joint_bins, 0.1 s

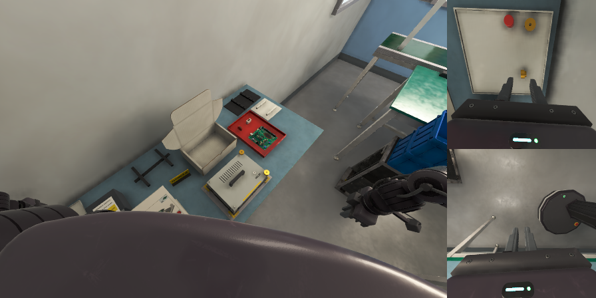R joints 95 92 -123 118 -65 -12 53, 308 -399 133, 0 1 -100, -87 49 0, 12. L joints 111 126 -130 77 -66 -9 5, 99 670 74, -4 3 -100, 62 78 0, 36. Torso joints 846. Base. Head 10 58. Camera 120 13 743, 52 9 -85, 17 -99 0

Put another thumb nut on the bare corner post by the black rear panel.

128 127 127 128 129 128 128 29 121 129 126 138 137 120 114 89 129 128 128 128 128 128
